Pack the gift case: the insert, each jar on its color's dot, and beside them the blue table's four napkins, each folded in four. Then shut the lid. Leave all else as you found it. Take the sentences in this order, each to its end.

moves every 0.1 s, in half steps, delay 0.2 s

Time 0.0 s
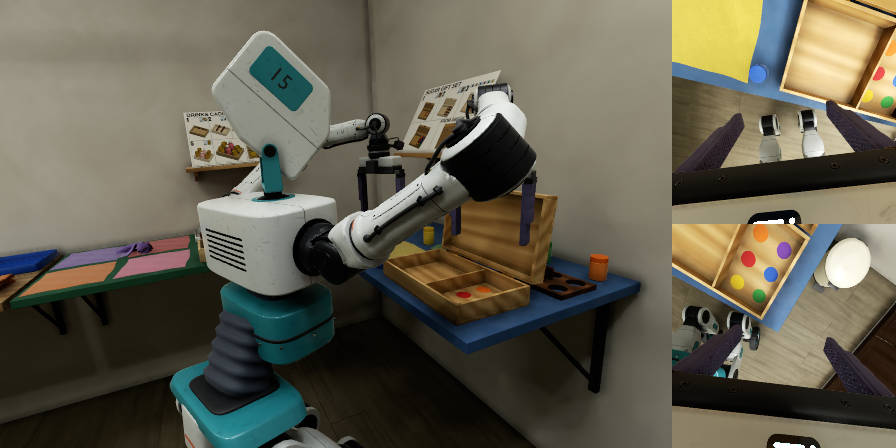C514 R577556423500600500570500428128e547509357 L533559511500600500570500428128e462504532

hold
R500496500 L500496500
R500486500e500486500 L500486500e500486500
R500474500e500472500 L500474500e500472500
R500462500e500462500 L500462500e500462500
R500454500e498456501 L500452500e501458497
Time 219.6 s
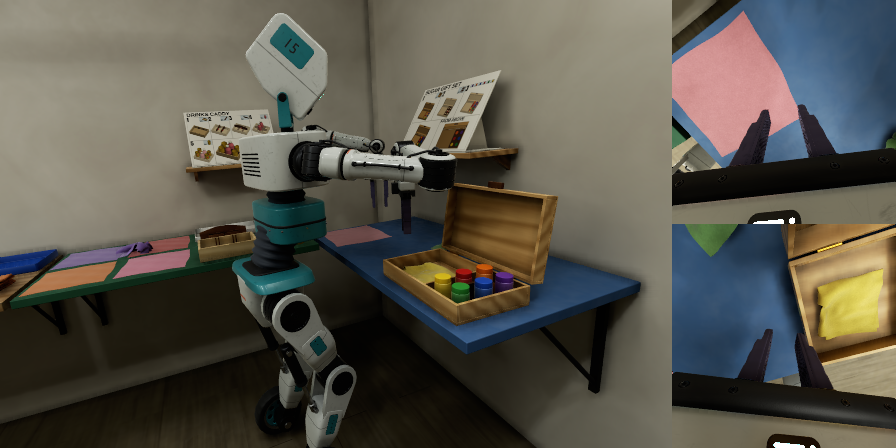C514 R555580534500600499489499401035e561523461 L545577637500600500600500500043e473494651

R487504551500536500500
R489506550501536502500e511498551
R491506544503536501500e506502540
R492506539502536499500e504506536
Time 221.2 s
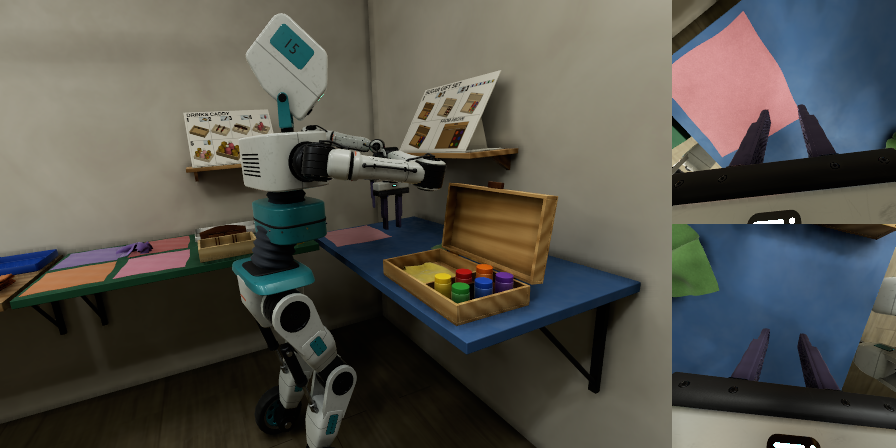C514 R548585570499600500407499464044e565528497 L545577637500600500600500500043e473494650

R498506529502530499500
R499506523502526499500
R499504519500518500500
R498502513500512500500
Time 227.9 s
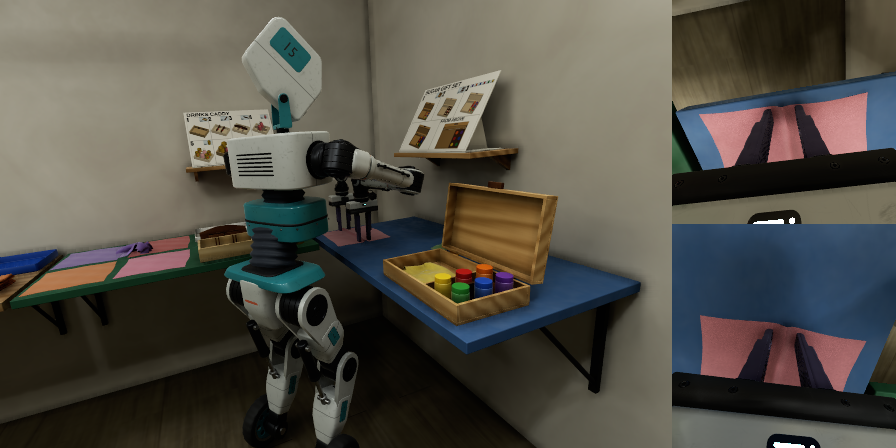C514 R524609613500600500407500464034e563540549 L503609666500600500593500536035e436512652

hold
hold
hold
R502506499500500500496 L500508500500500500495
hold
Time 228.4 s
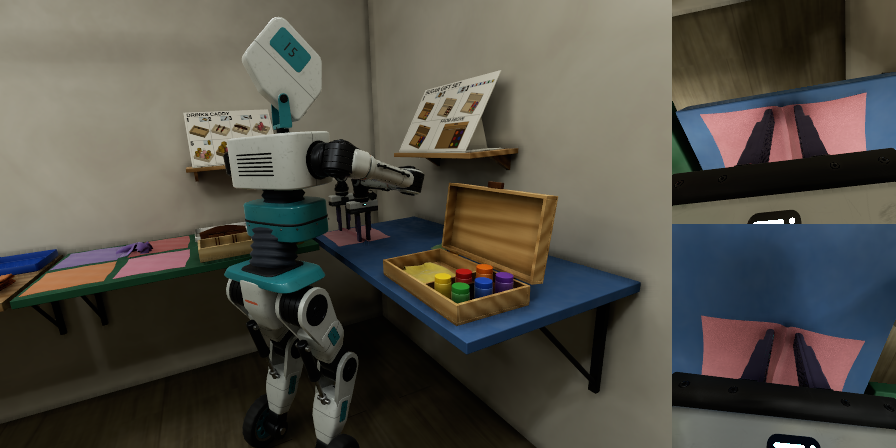C514 R524609613500600500407500464031e563540549 L503609666500600501593500536032e436512652

hold
L500506500
hold
hold
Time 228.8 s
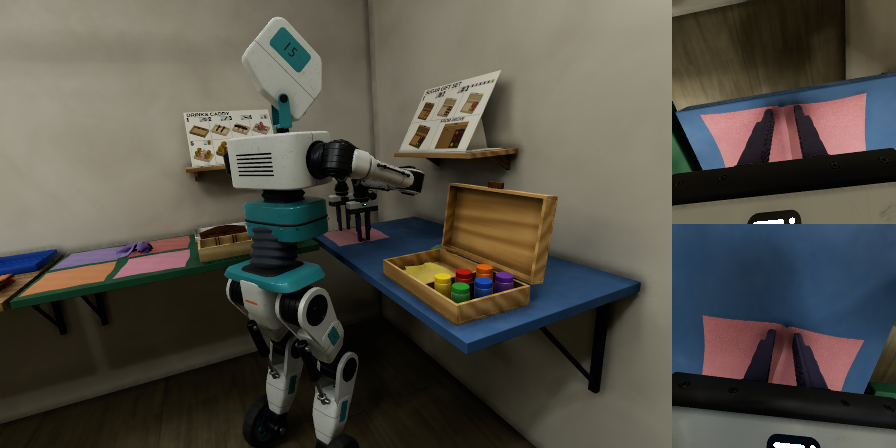C514 R524609613500600500407500463027e563540549 L503609666500600501593500536029e436512652

R502506499500500500496 L500508500497500499496
hold
L498506501500500500500
hold
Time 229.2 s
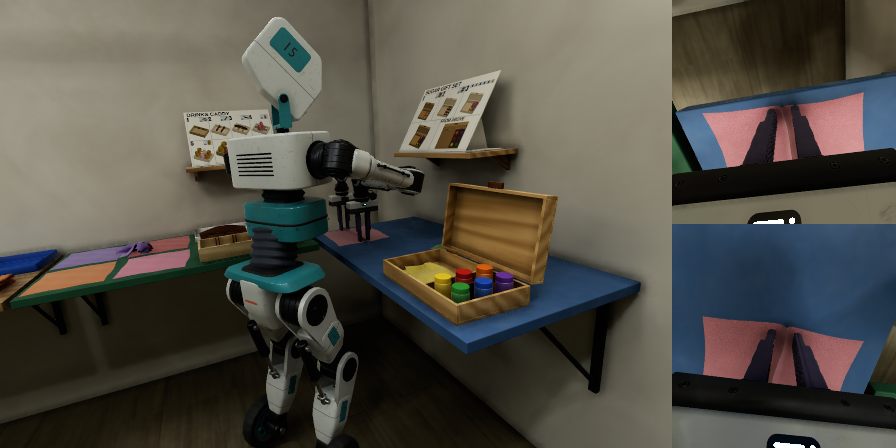C514 R524609613500600500407500463027e563540549 L503609666500600500593500536023e436512652

L500508500
hold
R502506499499500498495 L498508501500500500496
hold
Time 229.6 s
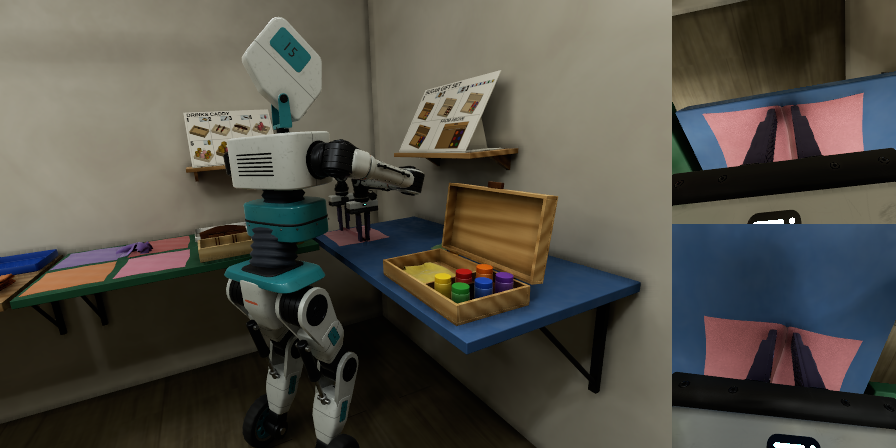C514 R524609613500600501407500463023e563540549 L503609666500600500593500536023e436512652

L498506501500500500496
hold
L500508500
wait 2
L498506501
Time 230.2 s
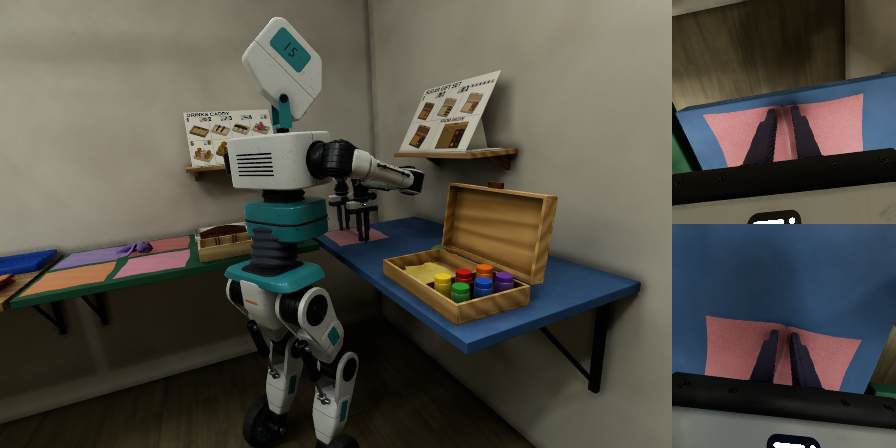C514 R524609613500600500407500463018e563540549 L503609666500600500593500536023e436512652

R502506499498502501496 L498506501498500501495
hold
R500506500500500500500 L500508500500500500500
hold
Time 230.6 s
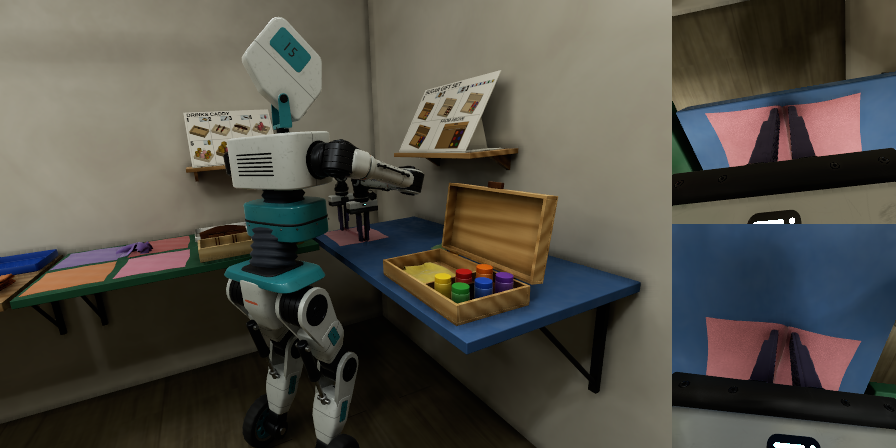C514 R524609613500600500407500464018e563540549 L503609666500600500593500536015e436512652

hold
hold
R500508500500500500493 L500506500500500500493
R500506500500500500493 L500508500500500500493
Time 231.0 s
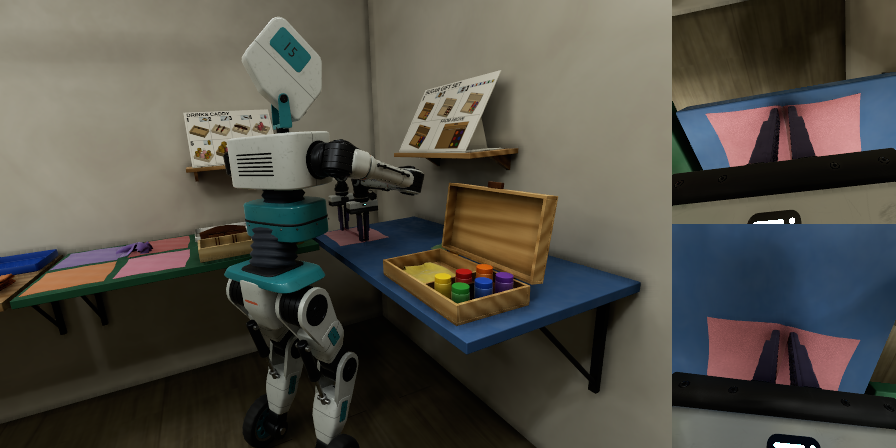C514 R524609614500600500407500464014e563540549 L503609666500600500593500536015e436512652

R502506499500500500495 L500508500500500500493
hold
L500508500498500501495
R502508499
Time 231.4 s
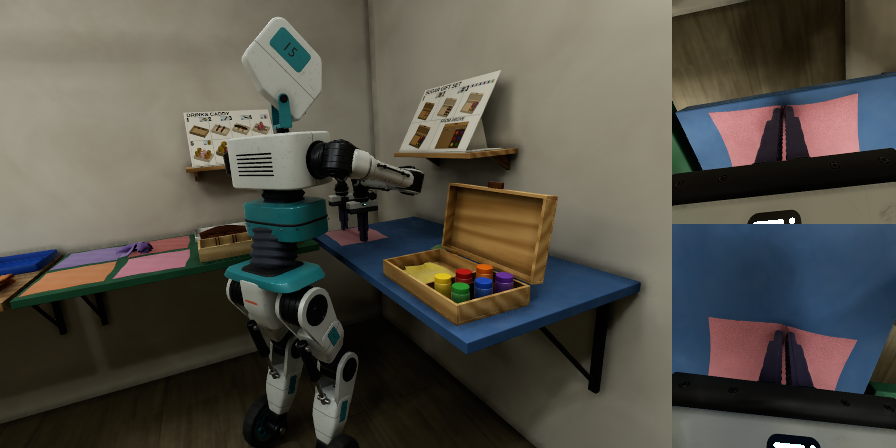C514 R524609614500600500407500464006e563540549 L503609666500600501593500536006e436512652

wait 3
R502506499
hold
hold
R502508499
hold
hold
L499506498
hold
hold
R502502499 L500502500
R502498499 L500496500
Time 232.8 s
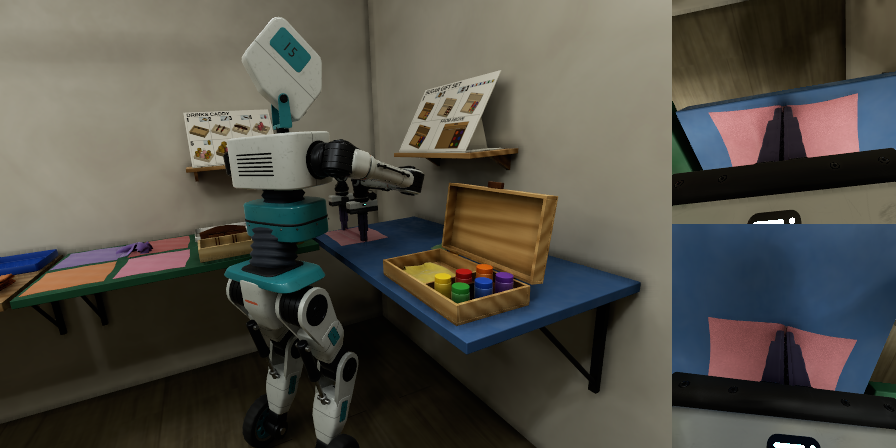C514 R524609614500600500407500464002e563540549 L503609666500600500593500536002e436512652

R502488499 L500488500
R500480500 L499480498
R500474500 L497474499
R500470500 L500468500
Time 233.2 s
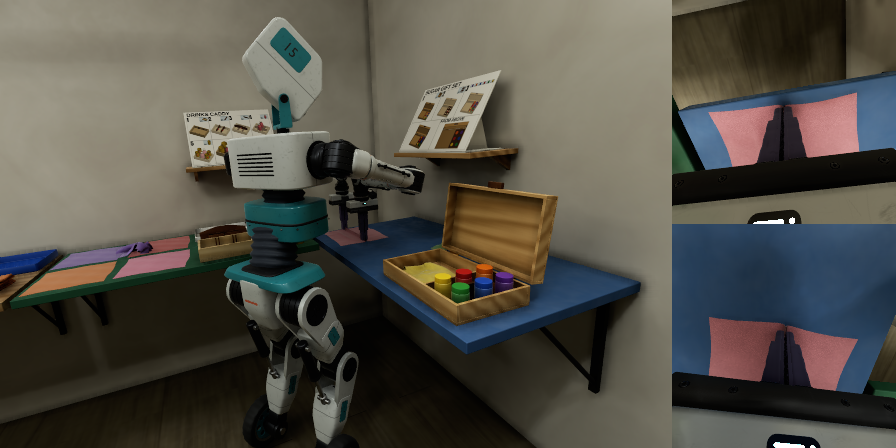C514 R524607613500600500407500464002e563539549 L503607666500600500593500536002e436511652

R500464500 L501462502
R500458500 L500460500
R500456500 L500458500
R500458500 L500458500500500500500
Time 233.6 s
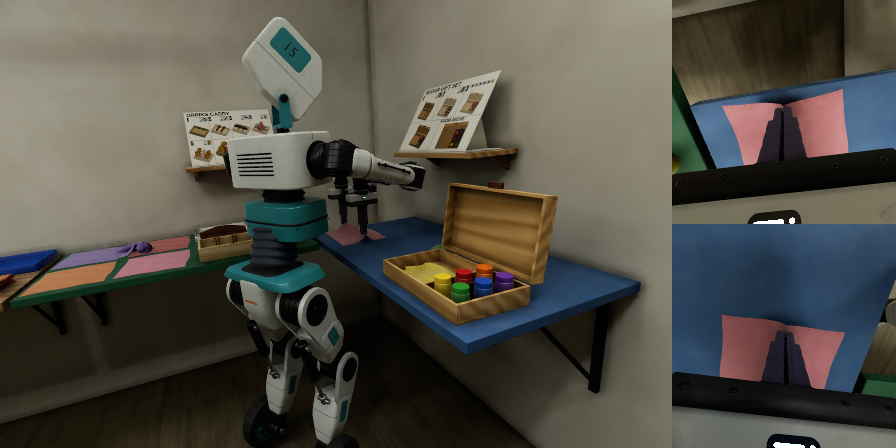C514 R524600614500600501407500464002e564536550 L503600666500600500593500536002e434508653

R500458500 L500458500
R500458500 L500458500
R500458500 L500456500
R500458500 L500458500
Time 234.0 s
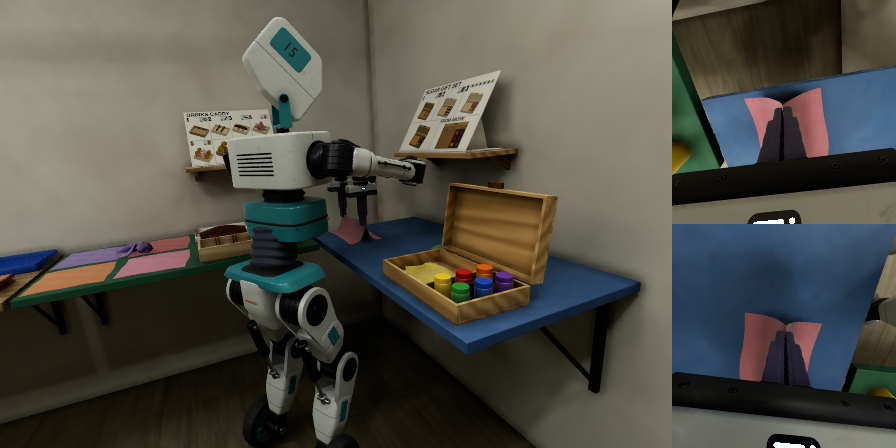C514 R524590614500600501407500464002e565532551 L503590666500600500593500536002e432503653

R500462500 L500462500
R500468500e501472506 L500468500
R500472500e504470503 L500474500
R500478500e502472503 L500476500
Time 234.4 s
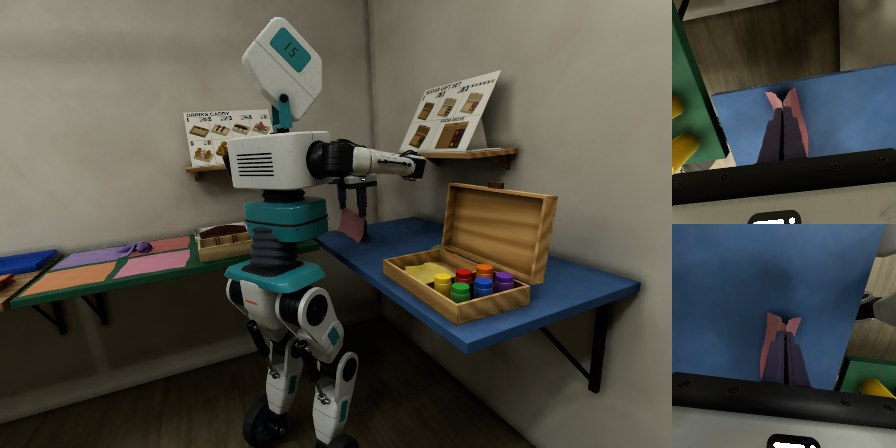C514 R524582613500600500407500464002e565527552 L503581666500600500593500536002e431499652

R500484500 L500482500
R500488500 L500490500
L500496500
hold
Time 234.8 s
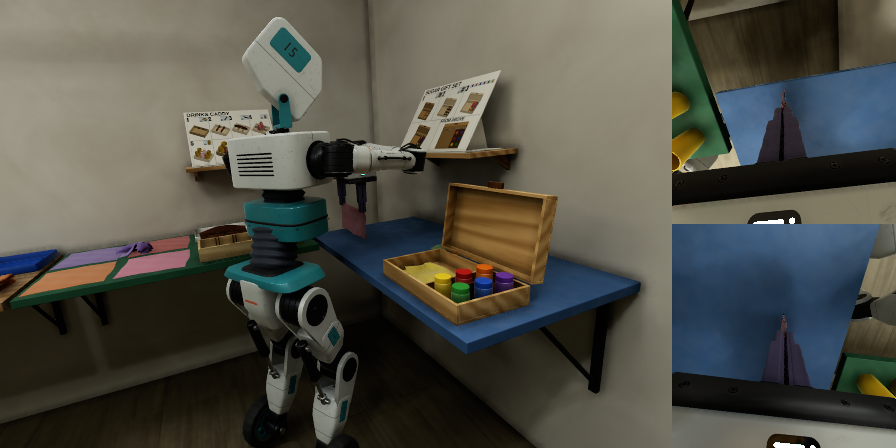C514 R524577614500600500407500464002e566522552 L503577666500600500593500536002e431496652

hold
hold
hold
hold
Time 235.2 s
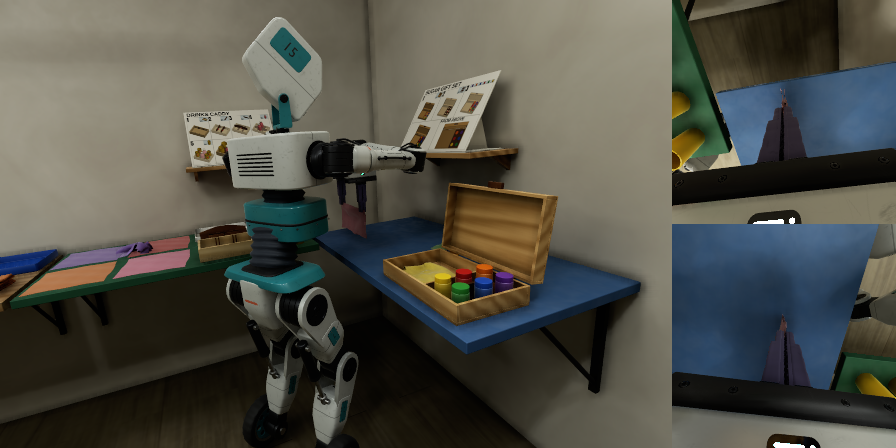C514 R524577613500600500407500464002e566521552 L503576666500600500593500536002e431496652

hold
hold
hold
hold
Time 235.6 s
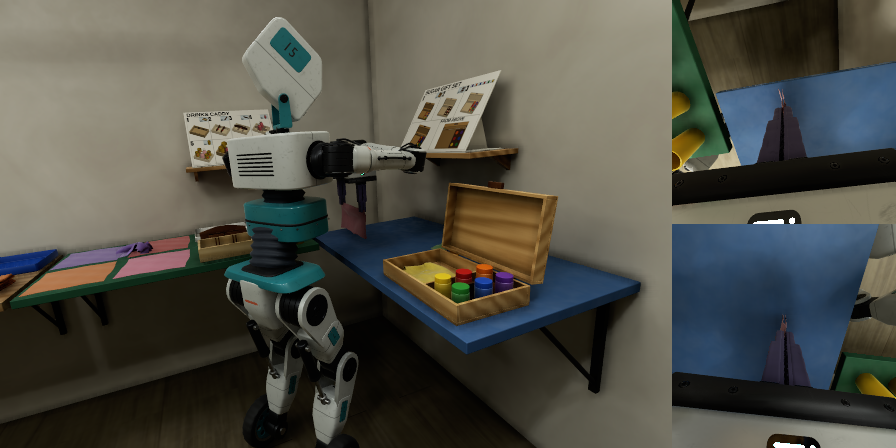C514 R524577613500600500407500464002e566521552 L503577666500600500593500536002e431496652

hold
hold
B500500494
B500500480
R502500499 L502500499 B500500464
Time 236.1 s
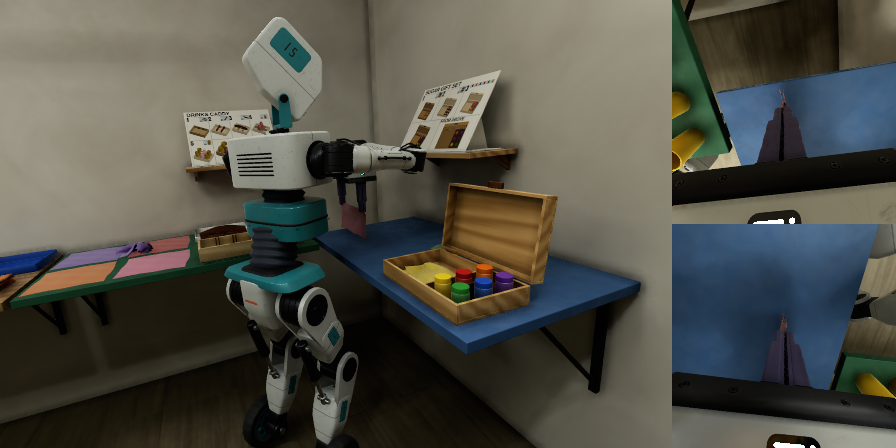C514 R524577613500600500407500464002e566521552 L503577666500600500593500536002e431496652

R503500498 L503498498 B500500450
B500500440
R502500499 L502500499 B500500434
B500500434
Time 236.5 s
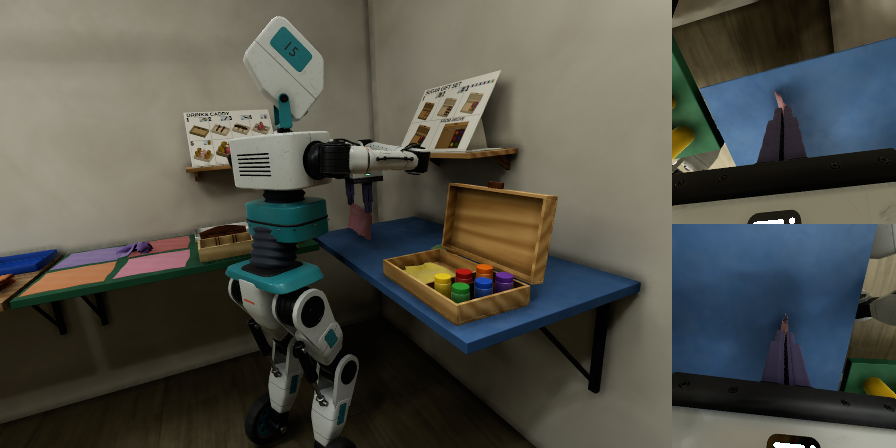C514 R531577606500600500404500473002e567521540 L516577660500600500596500527002e443496653

B500500440
B500500450
B500500464
B500500480
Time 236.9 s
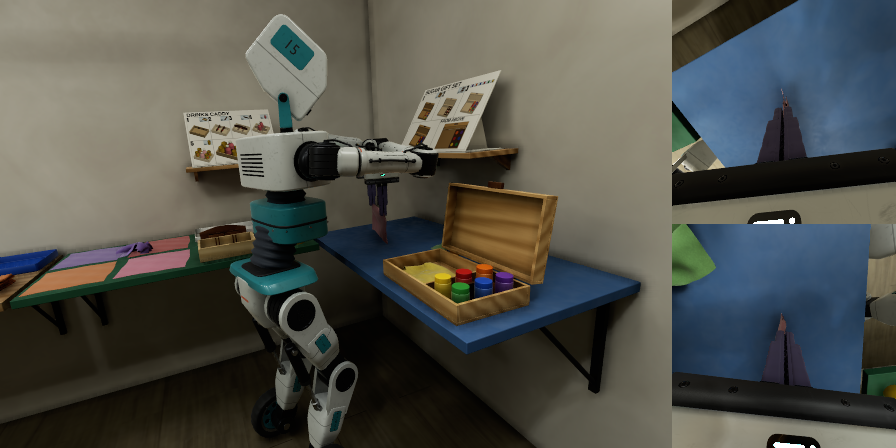C514 R544577587500600500400500492002e566522517 L540577644499600500600501507002e466496651

R498500501 L499500503
L497500504499500498500
R499500503
hold
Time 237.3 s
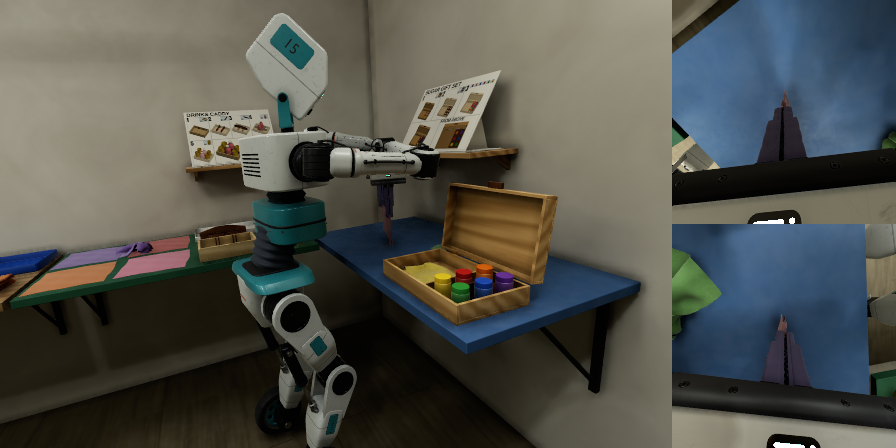C514 R548577580500600500400500500002e564522508 L548577637500600500600500500002e475496650

hold
hold
hold
hold
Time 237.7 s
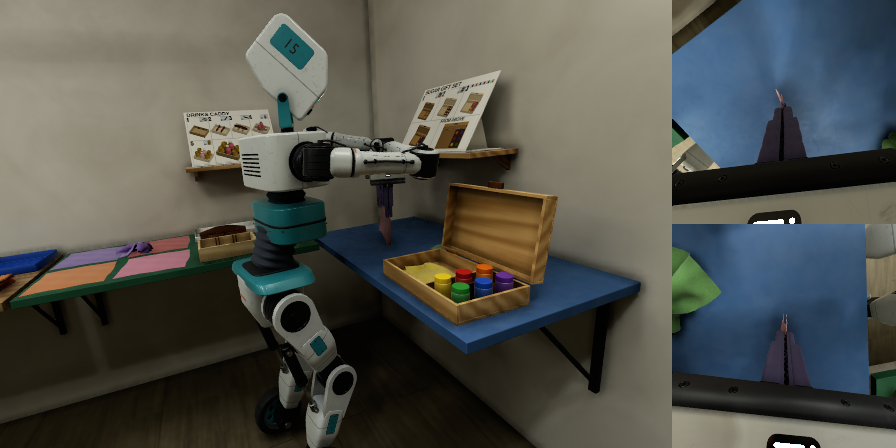C514 R547577581500600500400500499002e564521509 L547577638500600500600500501002e474496650

hold
hold
hold
hold
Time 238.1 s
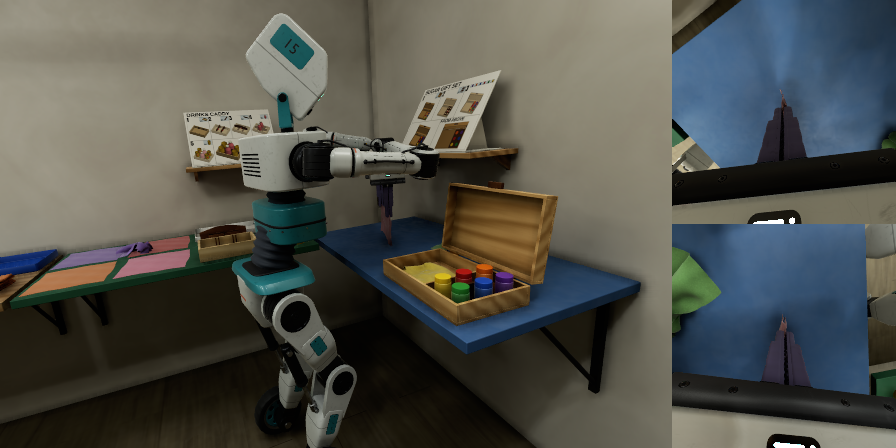C514 R547577581500600500400500499002e564521509 L547577638500600500600500501002e474496650

hold
hold
hold
hold
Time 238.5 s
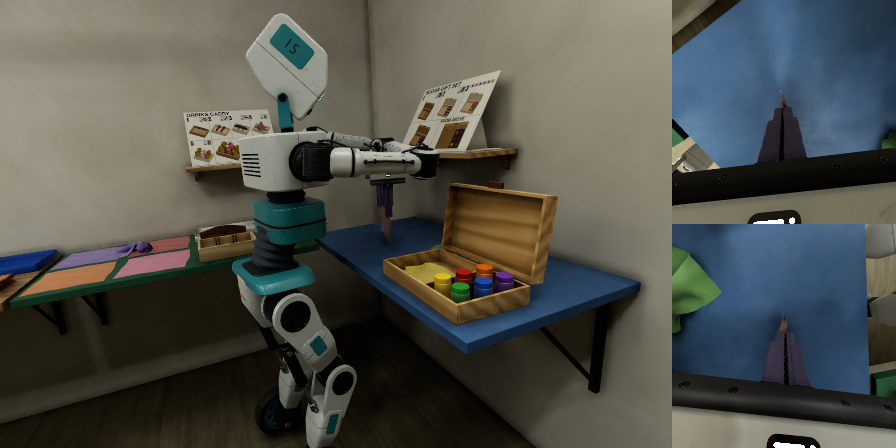C514 R547577581500600500400500499002e564521509 L547577638500600500600500500002e474496650

R497500495500498500500 L494500494500498500500
R494500490 L489500488
R491500484500496500500 L481500483500496500500
R488500479500494500500 L477500479500494500500
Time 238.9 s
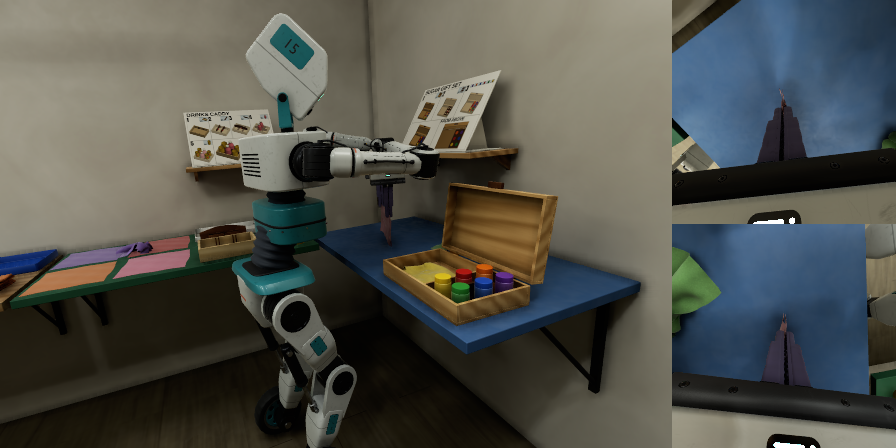C514 R547577581500600500400500499002e564522508 L547577637500600500600500501002e474496650

R484500472498492501500 L470500471500492500500
R481500467498492501500 L464500465498490501500
R478500462500490500500 L458500457498490501500
R478500457500488500500 L455500452498488501500
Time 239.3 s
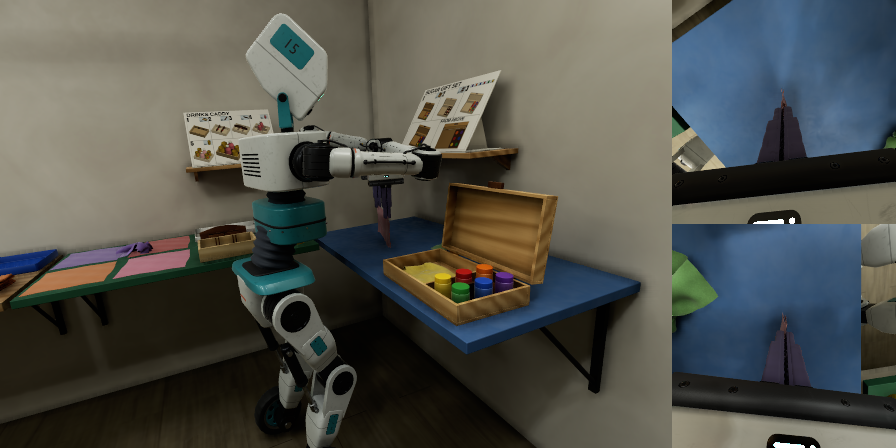C514 R545577576500600500400500495002e565522505 L542577632501600500600499505002e470494652

R477500455498486501500 L451498450501488502500
R475500455498486501500 L451498450501488502500e485478502
R475500455498488501500 L452500451498488501500e487480501
R475498456498488501500 L452500451498488501500
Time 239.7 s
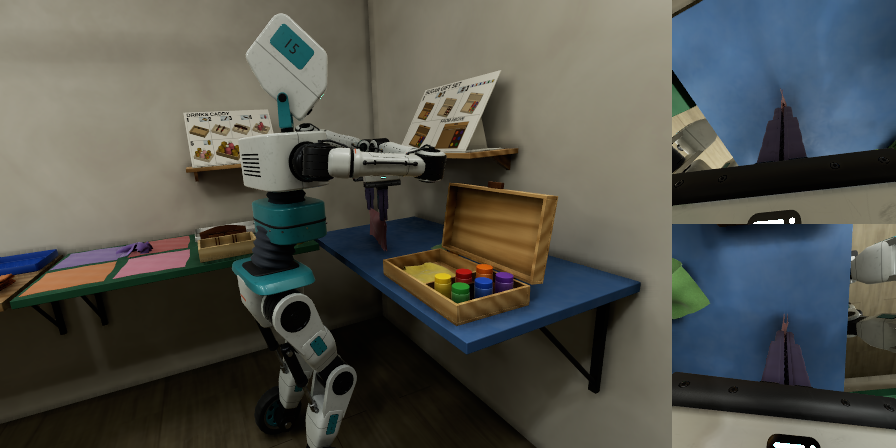C514 R540577567500600500401500486002e566523498 L532576622501600500599499514002e466491654

R475500456498488501500 L449500451498486501500
R476500454498488501500 L449500451498486501500
R476500454500486500500 L451500450499488503500
R475500456500486500500 L454500450501488502500
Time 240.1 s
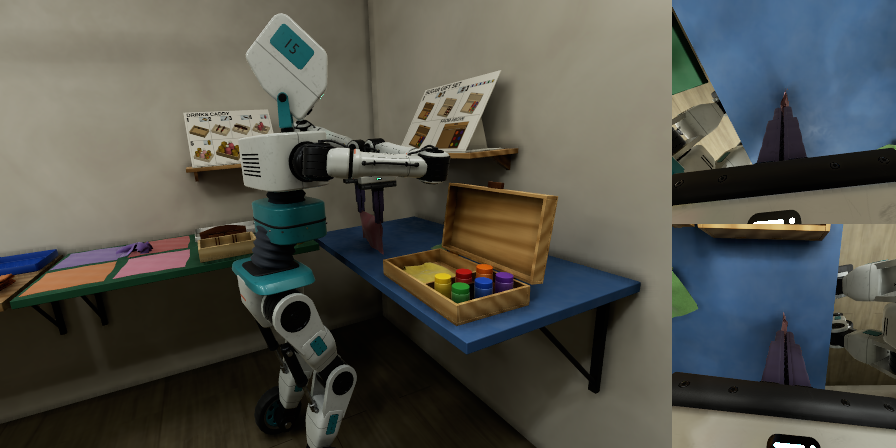C514 R534577557500600500403500476002e567523491 L521576611501600500597499524002e463487654

R478500462498488501500 L457500456500488500500e501482490
R481500467498490501500 L462500462498490501500e500482491
R484500472498492501500 L469500469498492501500e502488492
R486500476498494501500 L475500475500494500500
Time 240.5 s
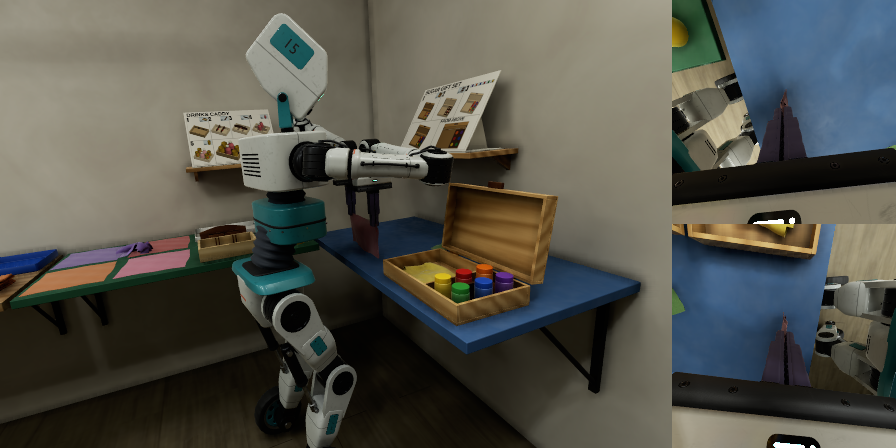C514 R529576548500600500406500467002e567523484 L511576601500600501594499533002e463484653

R490500483500496500500 L480500481500496500500
R493500488500496500500 L488500486498496501500
R500504496 L496504493
R504512500 L502512499
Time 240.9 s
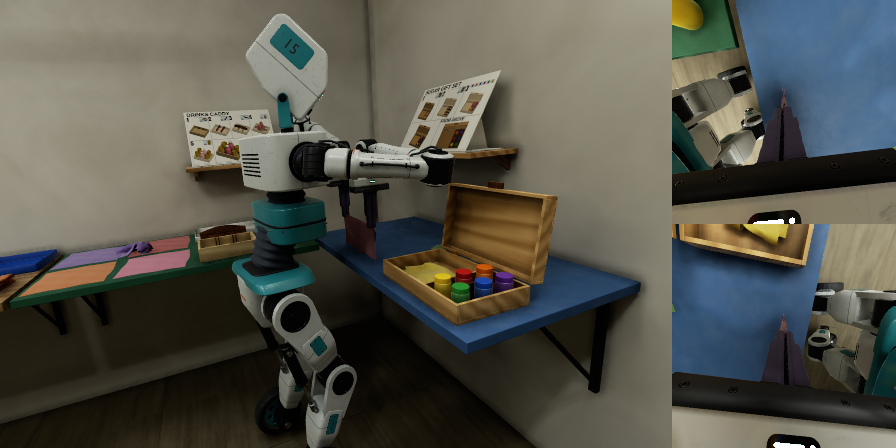C514 R526576542500600500407500463002e566523480 L505576595500600500593499538002e464481651

R509518504 L509520504
R512524505 L513524507
R518528508 L518526508
R524528510 L524528510
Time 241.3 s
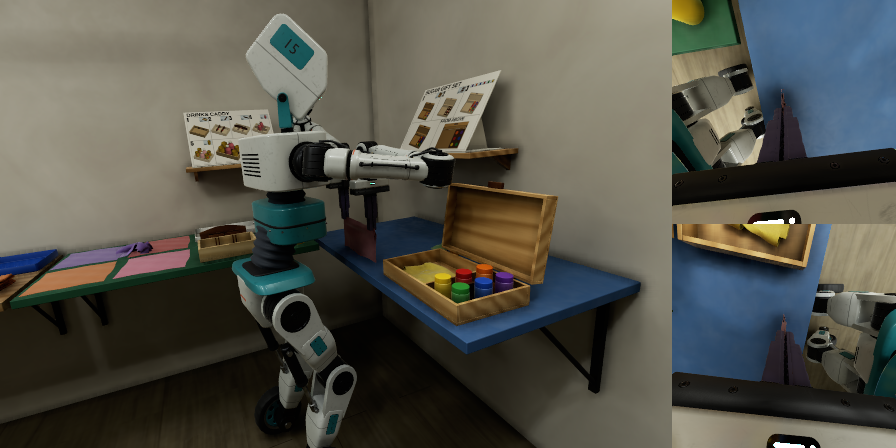C514 R527579542500600500408500461002e566524479 L505579594500600499592500539002e465483651

R529526511 L530526513502500499500
R533524514 L533524514
R533522514 L533524514
R533522514 L533524514
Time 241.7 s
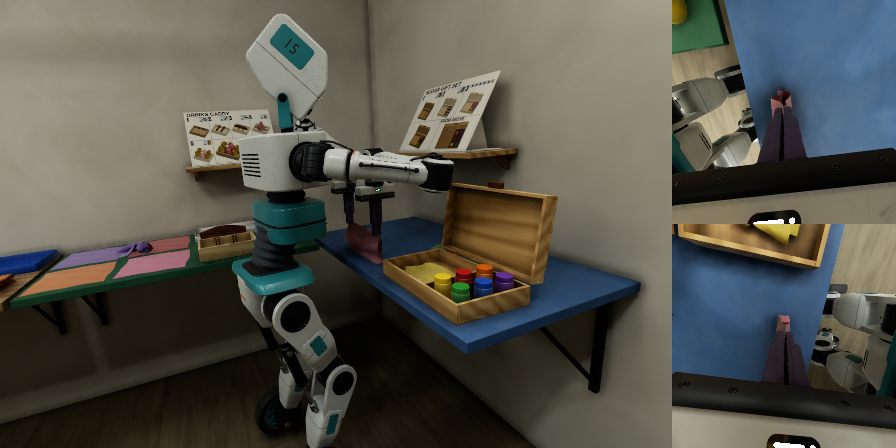C514 R532585544500600499408500462002e565527478 L510585597500600500592500538002e468487651

R533524514 L533522514
R535524513 L533522514
R533524514 L531524515
R531524515 L530524513
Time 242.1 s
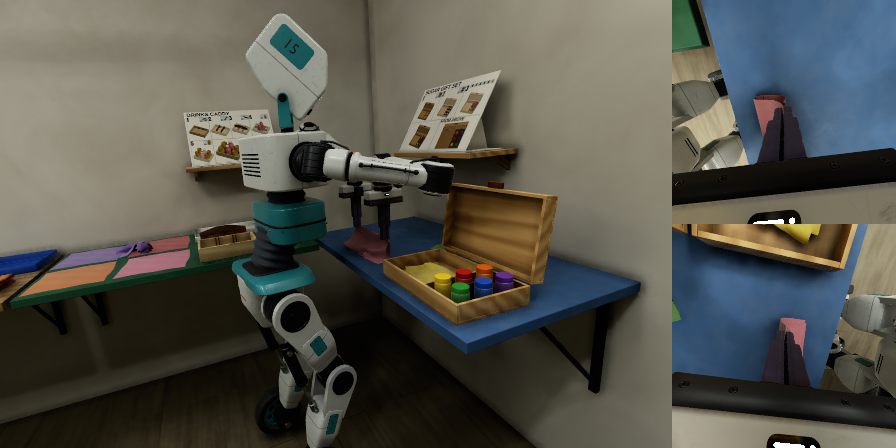C514 R539590547500600499408499461002e565529477 L518590600500600500592500538002e472491650

R530526513 L530526513
R529528511 L530528513e516514491
R527528512 L529530511
R527528512 L529528511
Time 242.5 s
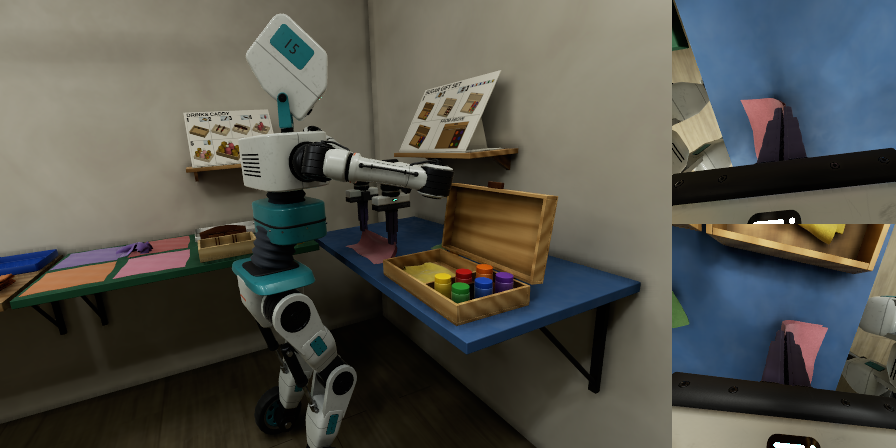C514 R546595550500600499408499462002e564531478 L524595602500600500592500538002e475495649

R529528511 L527530512
R529528511 L527530512
R524526510 L524526510
R518522508 L518520508
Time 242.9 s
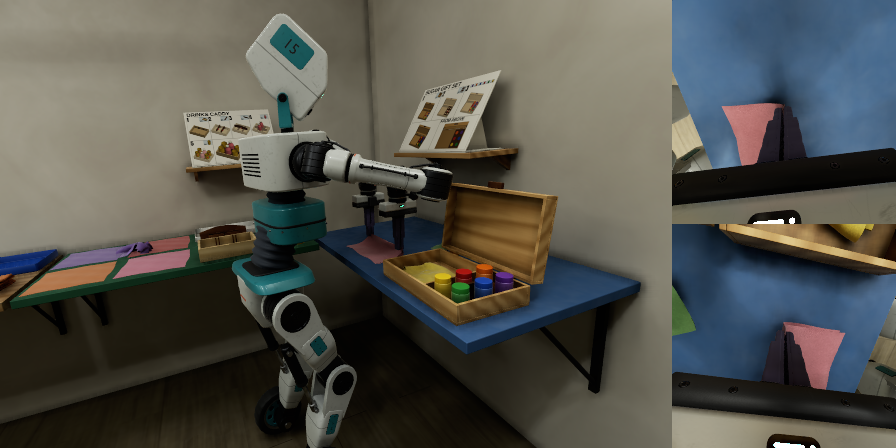C514 R553602553500600499408499462002e564533479 L531602605500600500592500538002e479500647

R512518505 L512516505
R506512503 L508512502
R503508501 L503508501
hold
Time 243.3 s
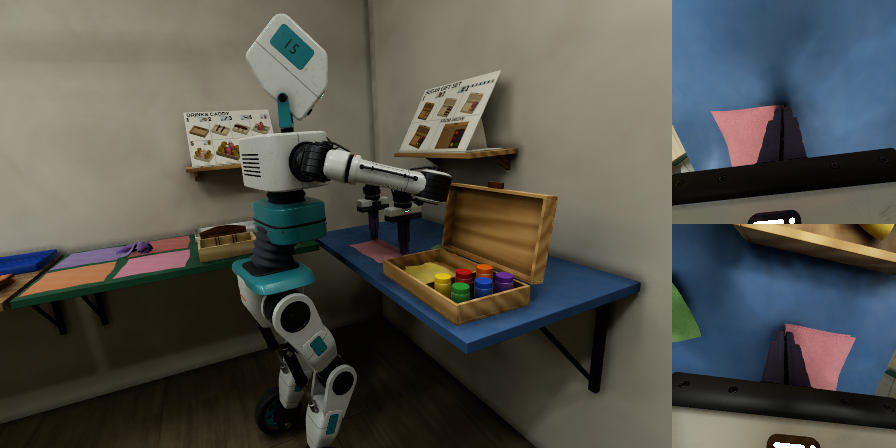C514 R557607554500600500408500462002e564535480 L535607607500600500592500538002e481504646

L500500500
hold
R500500500500500500518 L500500500500500500518
hold
hold
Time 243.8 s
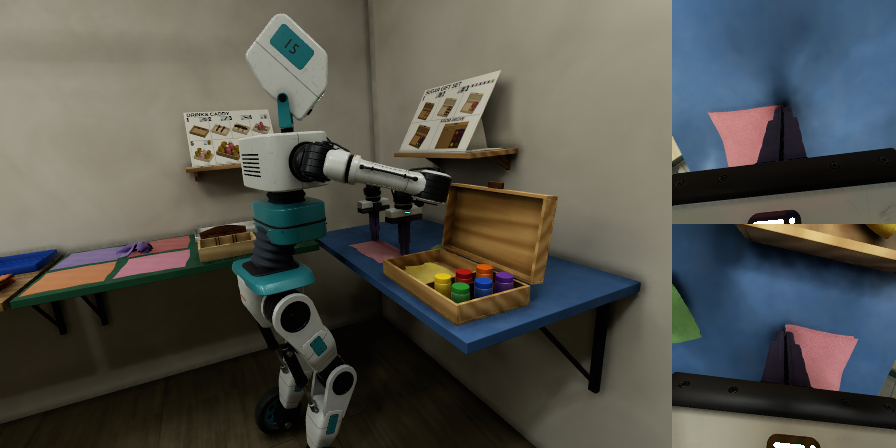C514 R557608555500600500408500461002e564536480 L535608607500600500592500538002e481505645

hold
hold
hold
hold
